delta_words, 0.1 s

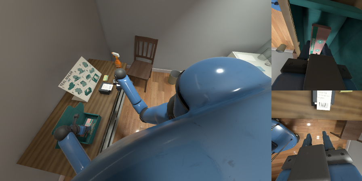R -146 641 452, -21 95 22, -4 -24 97, 40. L -385 750 143, 5 95 31, -99 0 16, 44. Base. Camera 821, 0 84 54, 100 0 0

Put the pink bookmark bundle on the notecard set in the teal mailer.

R right 0 L down 20 tipaway 0 close 4 B500500500
